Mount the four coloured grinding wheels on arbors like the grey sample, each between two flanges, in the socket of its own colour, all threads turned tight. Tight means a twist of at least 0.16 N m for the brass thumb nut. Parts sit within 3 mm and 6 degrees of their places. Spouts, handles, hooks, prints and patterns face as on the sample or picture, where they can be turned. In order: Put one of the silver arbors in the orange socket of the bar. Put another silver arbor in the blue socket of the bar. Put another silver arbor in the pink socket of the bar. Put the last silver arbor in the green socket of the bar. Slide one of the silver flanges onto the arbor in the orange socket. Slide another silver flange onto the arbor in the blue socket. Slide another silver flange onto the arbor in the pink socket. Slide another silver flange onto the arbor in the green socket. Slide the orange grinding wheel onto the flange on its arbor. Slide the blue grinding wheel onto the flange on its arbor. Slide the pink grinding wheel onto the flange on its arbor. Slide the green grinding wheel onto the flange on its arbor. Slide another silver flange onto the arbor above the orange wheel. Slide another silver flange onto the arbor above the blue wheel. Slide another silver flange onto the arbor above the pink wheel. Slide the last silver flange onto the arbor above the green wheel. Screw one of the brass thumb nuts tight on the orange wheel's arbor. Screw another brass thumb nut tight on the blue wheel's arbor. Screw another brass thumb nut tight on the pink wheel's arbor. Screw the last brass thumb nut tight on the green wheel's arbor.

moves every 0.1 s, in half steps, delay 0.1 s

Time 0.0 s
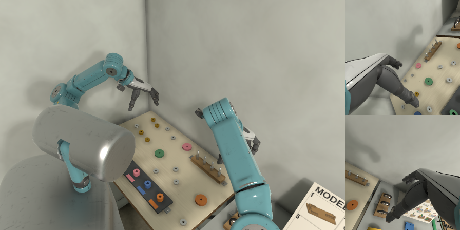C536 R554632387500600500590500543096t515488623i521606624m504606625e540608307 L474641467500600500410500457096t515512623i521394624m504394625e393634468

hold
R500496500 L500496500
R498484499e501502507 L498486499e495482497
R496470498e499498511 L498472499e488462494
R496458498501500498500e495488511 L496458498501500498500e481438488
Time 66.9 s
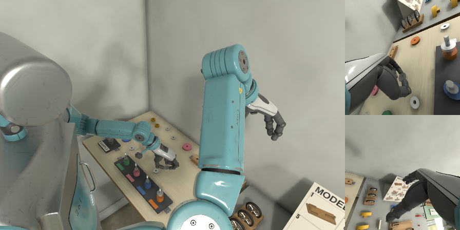C536 R550593364500600500598500521096t515488623i521606624m504606625e511586300 L497703433500600501400500508009t518471607i518436608m506457568e401656452

L434464444m500500497
L439472448
L451488459m500500497
L465500471
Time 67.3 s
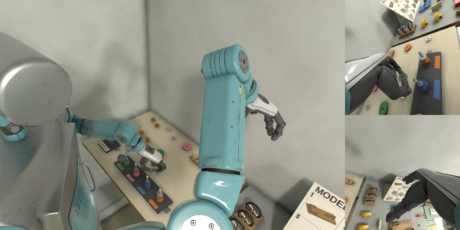C536 R550593364500600500598500521096t515488623i521606624m504606625e511586300 L483696422500600501400500508009t518471607i518436608m506457565e391655450

L483506485
Lm500499499
hold
hold
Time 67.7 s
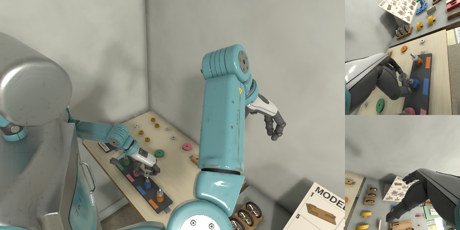C536 R550593364500600500598500521096t515488623i521606624m504606625e511586300 L480696419500600500400500508010t518471607i518436608m506456563e389655449

hold
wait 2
L502504501
L502508501
L500512500
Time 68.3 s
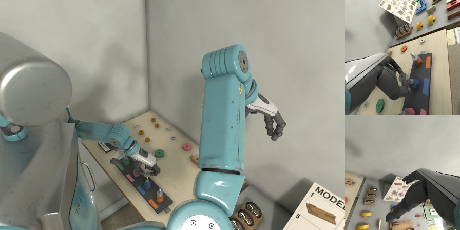C536 R550593364500600500598500521096t515488623i521606624m504606625e511586300 L481697419500600500400500508010t518471607i518436608m506456563e389656448

L500512500
L500512500
L500512500
L500512500
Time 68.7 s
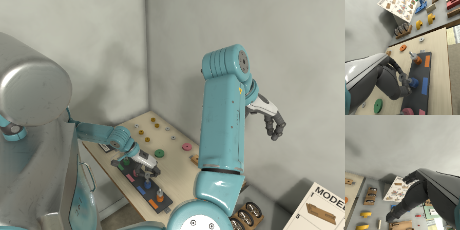C536 R550593364500600500598500521096t515488623i521606624m504606625e511586300 L480700419500600500400500508010t518471607i518436608m506456563e389656448

L500512500
L500510500
L500512500
L500512500
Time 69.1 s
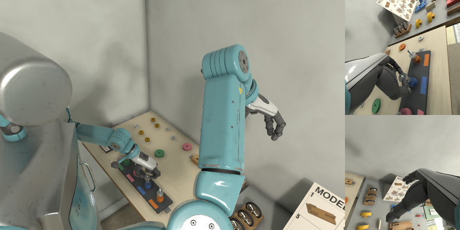C536 R550593364500600500598500521096t515488623i521606624m504606625e511585300 L481702419500600500400500508010t518471607i518436608m506456563e388656447

L500512500
L500510500
L500512500
L500512500
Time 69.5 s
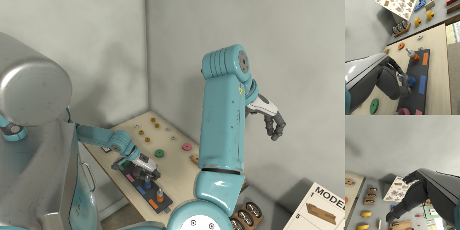C536 R550593364500600500598500521096t515488623i521606624m504606625e511586300 L481705419500600500400500508010t518471607i518436608m506456563e388657446

L500512500
L500508500
hold
hold
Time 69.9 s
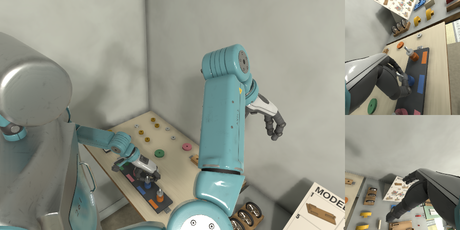C536 R550593364500600500598500521096t515488623i521606624m504606625e511585300 L481706419500600500400500508010t518471607i518436608m506456563e388657446

Lt500497499i501503499
Lt500500501i500501500
Lt500501500i500499500
L500498500t500502500i500498500
L500476500t500503500i500498499
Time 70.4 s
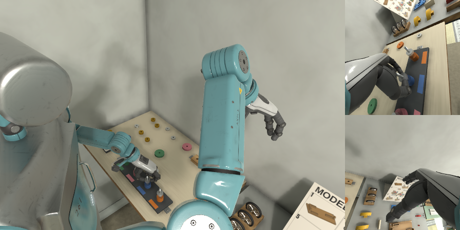C536 R550593364500600500598500521096t515488623i521606624m504606625e511586300 L480706419500600500400500508011t518472607i518435608m506456563e388657446

L501454503500502500500t500504501i500497500
L503450511500504500500t499505500i499494500m500501504
L509466522500508500500i499495500m500501507e510482528
L517496545500516500500t499502499m500501508
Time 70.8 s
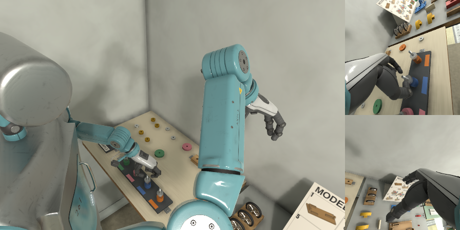C536 R550593364500600500598500521096t515488623i521606624m504606625e511586300 L481698421500600500400500510018t517477607i517430608m506456565e390654450

L523526568499524502500m500500506
L526546581499528502500m500500504
L527556579500526500500
L521556560501518498500m500499502
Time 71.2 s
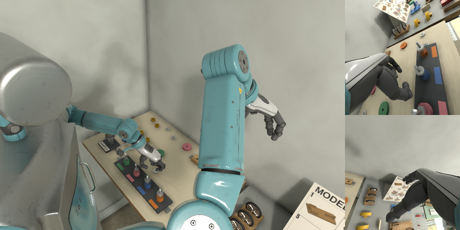C536 R550593364500600500598500521096t515488623i521606624m504606625e511586300 L486704435499600500404499527020t517478606i517428608m506457573e395645461

L512546538501510498500
L503528515
L500510504500502500500
hold
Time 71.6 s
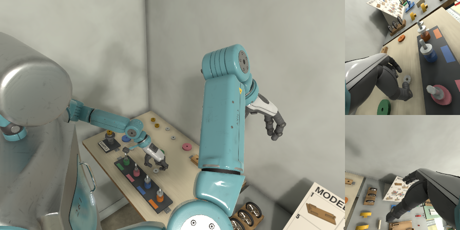C536 R550593364500600500598500521096t515488623i521606624m504606625e511586300 L488712442500600501406499533021t517478606i517428608m506456574e398645462

hold
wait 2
L501510498
L501520498
L500524500
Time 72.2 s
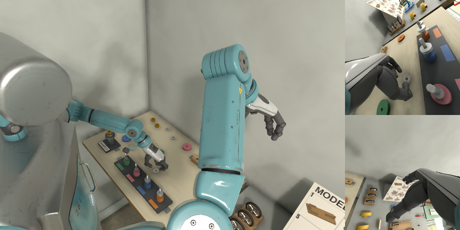C536 R550593364500600500598500521096t515488623i521606624m504606625e511586300 L488714441500600501406499534021t517478606i517428608m506456574e398646461

L500522500
L500518500
L500512500
L500506500
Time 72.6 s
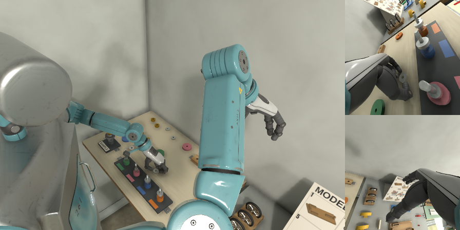C536 R550593364500600500598500521096t515488623i521606624m504606625e511586300 L488718441500600501406499534021t517478606i517428608m506456574e399648460

hold
hold
Lt500495500i500505501
hold
Li501505500
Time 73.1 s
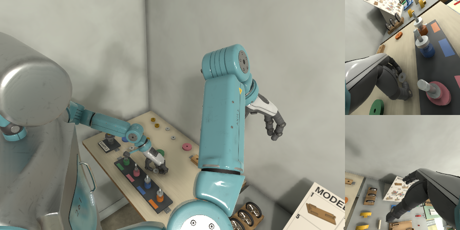C536 R550593364500600500598500521096t515488623i521606624m504606625e511586300 L488718441500600500406500534016t517475607i517432608m506456574e399648460

Li501505500
Lt501498500i501505500
Li500505500
Lt500501500i499500500
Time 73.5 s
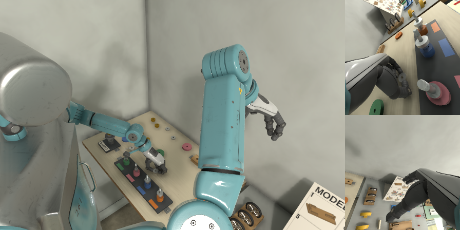C536 R550593364500600500598500521096t515488623i521606624m504606625e511586300 L488718441500600500406500534011t517473607i518436608m506456574e399648460

L498500499t500499499i500501499m500500498
L497484501t500496498i501503498m500500497
L496464500t500495498i501504498m500500497
L488440496t500495498i501506498m500500497
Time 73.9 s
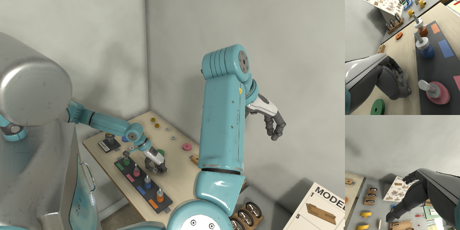C536 R550593364500600500598500521096t515488623i521606624m504606625e511586300 L488715441499600501406499534010t517472606i518436607m506456572e398646461

L476424494m500500497
L456422489m500500497e457440527
L439428482m500500497e446434522
L429446477m500500497e438438511
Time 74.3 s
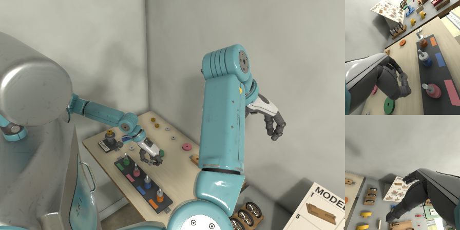C536 R550593364500600500598500521096t515488623i521606624m504606625e511586300 L479699439500600501406500533010t517471606i518436608m506456568e390634466

L428466479e437452497
L443490484m500500497e446476486
L463510490
L482512495
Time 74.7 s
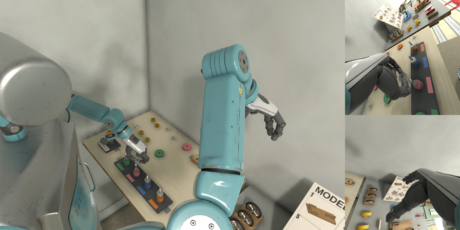C536 R550593364500600500598500521096t515488623i521606624m504606625e511585300 L467696436500600501406500534010t517471606i518436608m506456565e379628465

Lm500499498
hold
hold
L500502500
L502502501
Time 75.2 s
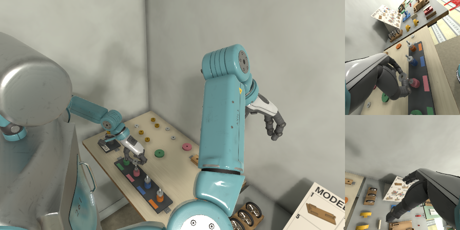C536 R550593364500600500598500521096t515488623i521606624m504606625e511586300 L466697436500600501406499534010t517471606i518436608m506455563e378628464

L502504501
L500508500
L500512500
L500512500
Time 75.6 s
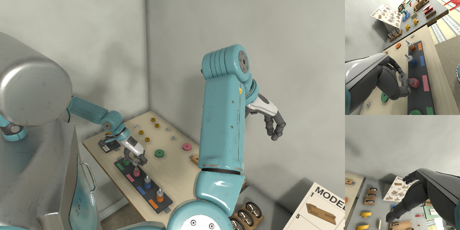C536 R550593364500600500598500521096t515488623i521606624m504606625e511585300 L467698436500600501406499534010t517471606i518436608m506455563e379629464

L500512500
L500512500
L500512500
L500510500
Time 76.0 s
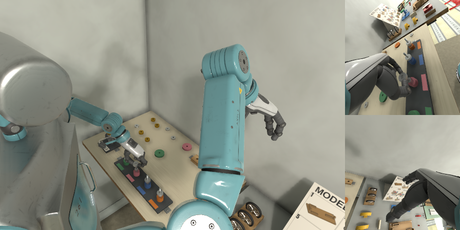C536 R550593364500600500598500521096t515488623i521606624m504606625e511585300 L467701436499600501406499534010t517471606i518436608m506455563e379630464

L500510500
L500512500
L500514500
L500512500
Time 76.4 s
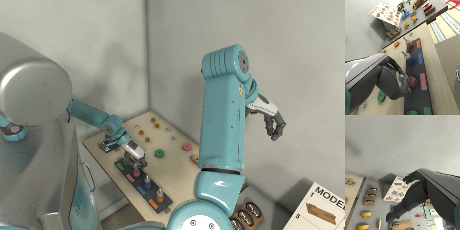C536 R550593364500600500598500521096t515488623i521606624m504606625e511586300 L467703436499600501406499534010t518471606i518436608m506455563e379632463

L500512500
L500512500
L500512500
L500510500
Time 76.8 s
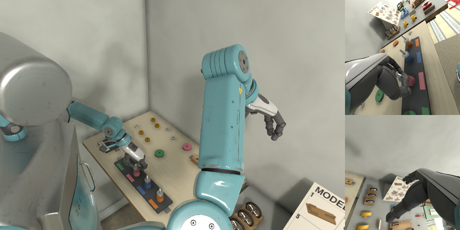C536 R550593364500600500598500521096t515488623i521606624m504606625e511585300 L467706436499600501406499534010t518471606i518436608m506455563e379633463

L500508500
hold
hold
hold
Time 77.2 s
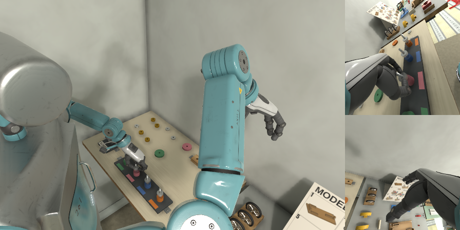C536 R550593364500600500598500521096t515488623i521606624m504606625e511585300 L467706436500600501406499534010t518471606i518436608m506455563e380634462

Le490512488
Le482536466
Le475554447
Le478560437
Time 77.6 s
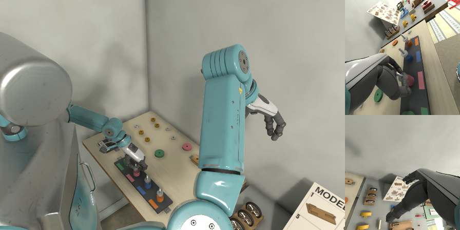C536 R550593364500600500598500521096t515488623i521606624m504606625e511586300 L467706436500600500406499534010t518471606i518436608m506455563e376640456

Le484562431
Le491562426
L500500500500500500500e497560422
Le505558420
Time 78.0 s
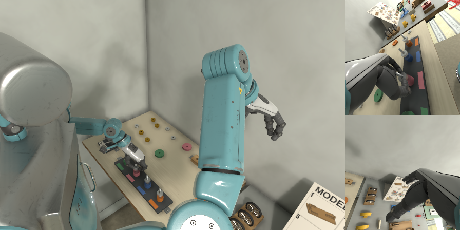C536 R550593364500600500598500521096t515488623i521606624m504606625e511585300 L467706436500600500406500534010t518471606i518436608m506455563e374652441

Le512556419
Lt499497499i501507497e521552419
Le529548418
Le537542420
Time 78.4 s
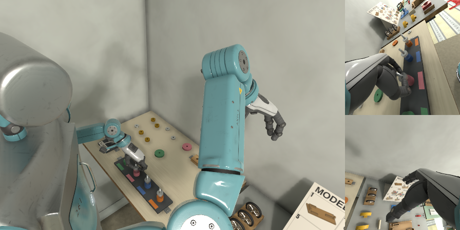C536 R550593364500600500598500521096t515488623i521606624m504606625e511585300 L467706436500600500406500534010t517471607i518436608m506455563e378663424

Le528528445
hold
hold
hold
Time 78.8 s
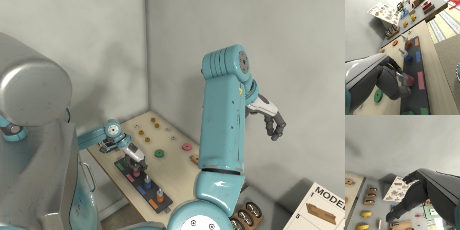C536 R550593364500600500598500521096t515488623i521606624m504606625e511586300 L467706436500600500406500534010t517471607i518436608m506455563e381667417

hold
Li501506498
Lt500499499i500502499
Lt500501500i500499500
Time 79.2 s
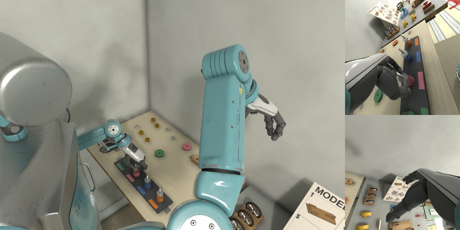C536 R550593364500600500598500521096t515488623i521606624m504606625e511586300 L467706436500600500406500534010t517471607i518436608m506455563e381667417

L500496500t500502500
L500478500t500503500i500498500
L499458502t500503501i500498500
L500452509500498500500t499505500i499494499m500501502
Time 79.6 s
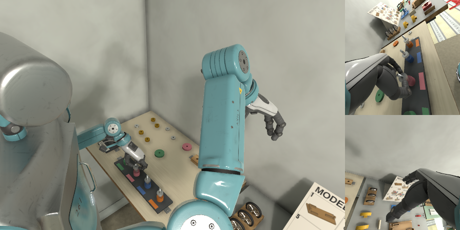C536 R550593364500600500598500521096t515488623i521606624m504606625e511586300 L467702436500600501406500534014t517474607i518434608m506455563e381666419

L497462523500494500500i499495500m500501505
L495476549498488499500t500502499m500500506e507498517
L491488574500482500500m500500506e508498520
L488496593500476500500i500499500m500500506e510498525
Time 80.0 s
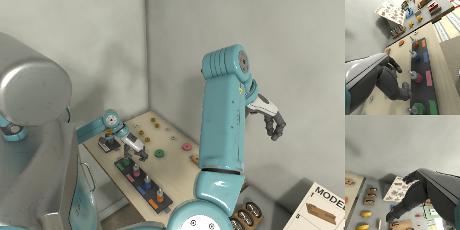C536 R550593364500600500598500521096t515488623i521606624m504606625e511585300 L466696445500600500403500526020t516478606i517429608m506456569e382666423

L488502602500474500500m500501505e510496528
L486504605500472500500e513494531
L486506605500472500500e515494532
L486508605502474501500m500500501e517494533
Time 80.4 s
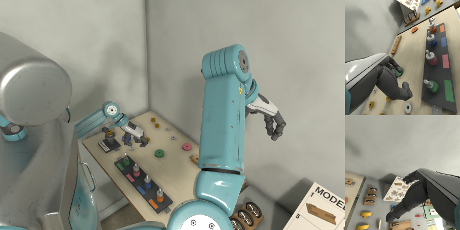C536 R550593364500600500598500521096t515488623i521606624m504606625e511586300 L463697467500600499400500507020t517477606i517428608m506457574e385665429

L487510604502474501500e521494533
L487512604502474501500
L487514604503474499500
L487516604503474499500
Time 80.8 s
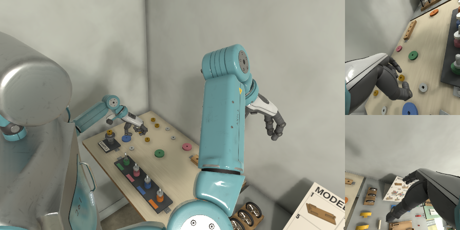C536 R550593364500600500598500521096t515488623i521606624m504606625e511586300 L461699489500600500401500488020t517477606i517428608m506457574e390663437

L486518603502472501500
L487522604502472501500
L488524602500474500500
L487530595500476500500
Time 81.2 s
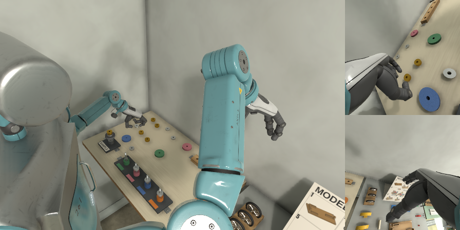C536 R550593364500600500598500521096t515488623i521606624m504606625e511586300 L458704510500600499405500469020t517477606i517428608m506457574e396660446

L489534587502478501500
L493538562502484501500
L496534538503490499500
L498522517
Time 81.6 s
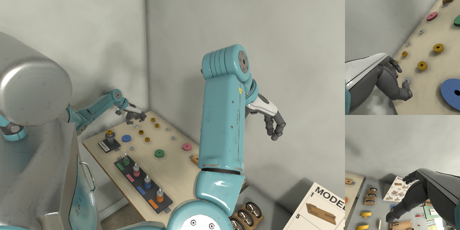C536 R550593364500600500598500521096t515488623i521606624m504606625e511585300 L456711524500600499409500458020t517477606i517428608m506457574e403656453

L500508504502498501500
hold
hold
hold
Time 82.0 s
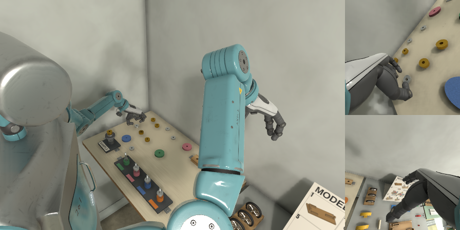C536 R550593364500600500598500521096t515488623i521606624m504606625e511585300 L456712525500600500410500457020t517477606i517428608m506457574e404656453

L497512501
L497522501
L500524500
L502520501
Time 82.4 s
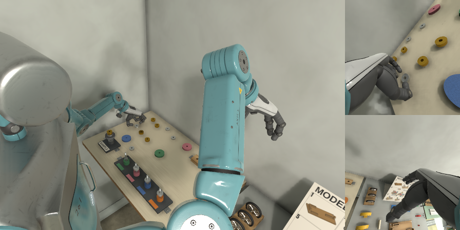C536 R550593364500600500598500521096t515488623i521606624m504606625e511585300 L456716525500600500410500457020t517477606i517428608m506457574e405656453

L500516500
L500512500
hold
hold
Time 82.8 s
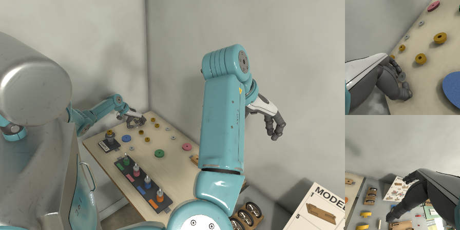C536 R550593364500600500598500521096t515488623i521606624m504606625e511585300 L456718525500600500410500457020t517477606i517429607m506457574e406656453

hold
Lt501495500i501505500
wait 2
Li500504501
Li500504501
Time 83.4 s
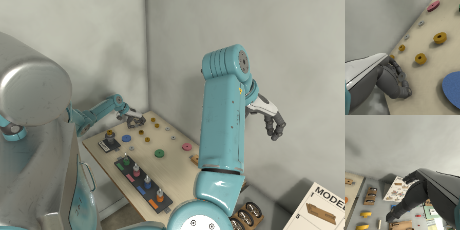C536 R550593364500600500598500521096t515488623i521606624m504606625e511585300 L456718525500600500410500457013t517473606i518433607m506457574e406656453

Lt500498500i500504501
Lt500501500i500501500
L498500499t500499499i500502499m500500499
L499488488500502500500t500496498i501504498m500500497
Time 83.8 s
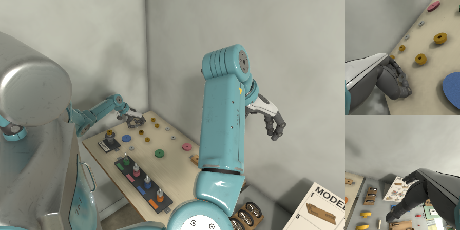C536 R550593364500600500598500521096t515488623i521606624m504606625e511585300 L456718525500600500410500457012t518473607i518436608m506457574e406656453

L499472475t500495498
L498462447500506500500t500494498i501506498m500500497e460526459
L495460421500508500500m500500497e452532444
L496460403500510500500m500500497
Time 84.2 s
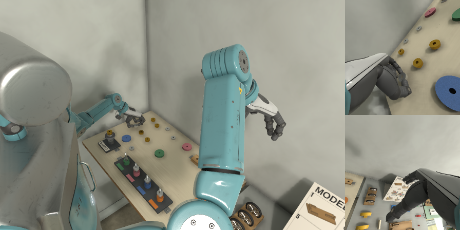C536 R550593364500600500598500521096t515488623i521606624m504606625e511586300 L456712517500600500408500460010t518471606i518436608m506456571e398661445

L497462397500510500500i501507497m500500497
L496466394498512499500m500500497
L496468394498512499500
L495468392498512499500m500500497
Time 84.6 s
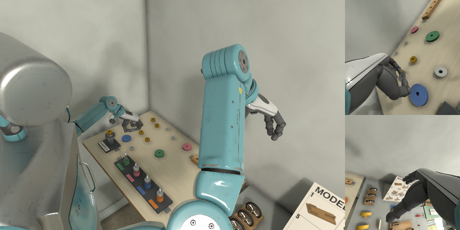C536 R550593364500600500598500521096t515488623i521606624m504606625e511586300 L455704496500600501406500467010t518471606i518436608m506456567e388665432

L496470390497512501500e466508435
L496474390497512501500
L497476393500512500500m500499498e457494444
L496480394500512500500e434474466
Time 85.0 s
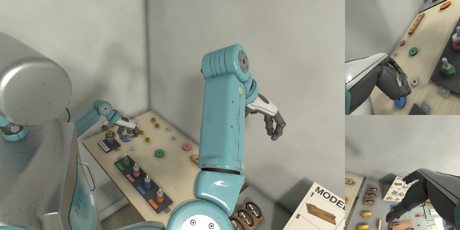C536 R550593364500600500598500521096t515488623i521606624m504606625e511585300 L453698473500600501403500475010t518471606i518436608m506456564e379665419

L497484400498510499500e433466477
L497496418498508499500e448468482
L498504443498506499500e463476490
L499506470e480486499
